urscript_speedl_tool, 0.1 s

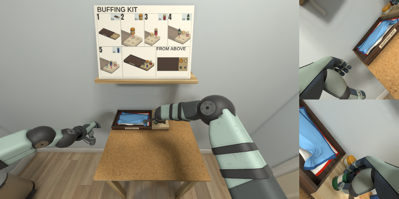R 46 564 482, 0 99 13, 0 -13 99, 22, tips 13 20 104, 18 54 105, 3 56 106, -11 49 102. L -308 511 336, 1 98 18, -1 18 -98, 60, tips 13 -3 105, 18 -75 106, 3 -75 106, -11 -75 102. Base. Head 0 38. Camera 634, 0 62 79, 100 0 0

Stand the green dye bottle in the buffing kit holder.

speedl(in_tool([0.009, -0.005, 0.029, 0.00, 0.00, 0.00]), a=5) # right
rq_move(232) # right
set_thumb([0.000, 0.000, 0.000]) # right
set_index([0.000, 0.000, 0.000]) # right
set_middle([0.000, 0.000, 0.000]) # right
set_ring([0.000, 0.000, 0.000]) # right
speedl(in_tool([0.000, 0.000, 0.000, 0.00, 0.00, 0.00]), a=5) # left
rq_move(67) # left
set_thumb([0.000, 0.000, 0.000]) # left
set_index([0.000, 0.000, 0.000]) # left
set_middle([0.000, 0.000, 0.000]) # left
set_ring([0.000, 0.000, 0.000]) # left
set_base([0.000, 0.000, 0.00])
set_head([0.00, 0.00])
